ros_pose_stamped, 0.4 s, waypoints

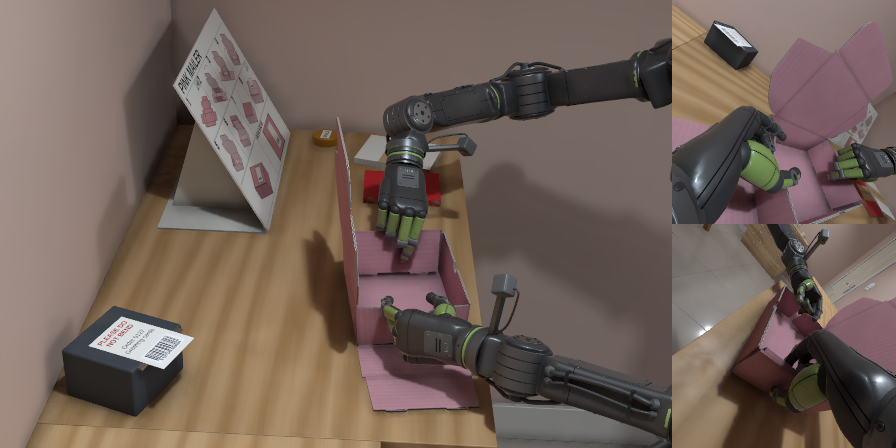R 522 -104 39, 16 18 -97, 1 98 19, 14, tips 15 26 124, 17 57 122, 6 52 68, -11 43 56, -22 41 51. L 537 89 73, 5 -98 -18, -100 -6 3, 29, tips 15 -17 124, 15 -78 126, 6 -43 74, -10 -41 66, -22 -39 59. Base. Camera 748 1318 872, -7 -87 -48, -100 7 3
right_pose: {position: {x: 0.5224, y: -0.1044, z: 0.0388}, orientation: {x: 0.011, y: 0.993, z: 0.093, w: 0.077}}
right_gripper: {position: 0.0135}
right_thumb: {thumb_x: 0.0154, thumb_y: 0.0255, thumb_z: 0.1242}
right_index: {index_x: 0.0167, index_y: 0.0566, index_z: 0.1222}
right_middle: {middle_x: 0.0058, middle_y: 0.0515, middle_z: 0.0677}
right_ring: {ring_x: -0.0105, ring_y: 0.0428, ring_z: 0.0556}
right_little: {little_x: -0.0219, little_y: 0.0414, little_z: 0.0508}
left_pose: {position: {x: 0.5369, y: 0.0890, z: 0.0732}, orientation: {x: 0.563, y: -0.520, z: 0.460, w: 0.448}}
left_gripper: {position: 0.0286}
left_thumb: {thumb_x: 0.0152, thumb_y: -0.0170, thumb_z: 0.1241}
left_index: {index_x: 0.0149, index_y: -0.0778, index_z: 0.1259}
left_middle: {middle_x: 0.0064, middle_y: -0.0434, middle_z: 0.0743}
left_ring: {ring_x: -0.0098, ring_y: -0.0406, ring_z: 0.0658}
left_little: {little_x: -0.0216, little_y: -0.0393, little_z: 0.0595}
base: {forward: 0.0000, left: 0.0000, turn_left: 0.000}

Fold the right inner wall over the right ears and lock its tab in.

right_pose: {position: {x: 0.5209, y: -0.1048, z: 0.0200}, orientation: {x: 0.008, y: 0.994, z: 0.077, w: 0.071}}
right_gripper: {position: 0.0000}
right_thumb: {thumb_x: 0.0158, thumb_y: 0.0431, thumb_z: 0.1197}
right_index: {index_x: 0.0175, index_y: 0.0547, index_z: 0.1217}
right_middle: {middle_x: 0.0060, middle_y: 0.0484, middle_z: 0.0676}
right_ring: {ring_x: -0.0104, ring_y: 0.0427, ring_z: 0.0558}
right_little: {little_x: -0.0212, little_y: 0.0411, little_z: 0.0515}
left_pose: {position: {x: 0.5372, y: 0.0888, z: 0.0722}, orientation: {x: 0.564, y: -0.518, z: 0.458, w: 0.450}}
left_gripper: {position: 0.0281}
left_thumb: {thumb_x: 0.0147, thumb_y: -0.0176, thumb_z: 0.1241}
left_index: {index_x: 0.0141, index_y: -0.0762, index_z: 0.1253}
left_middle: {middle_x: 0.0064, middle_y: -0.0434, middle_z: 0.0747}
left_ring: {ring_x: -0.0098, ring_y: -0.0406, ring_z: 0.0650}
left_little: {little_x: -0.0214, little_y: -0.0394, little_z: 0.0596}
base: {forward: 0.0001, left: 0.0000, turn_left: 0.000}
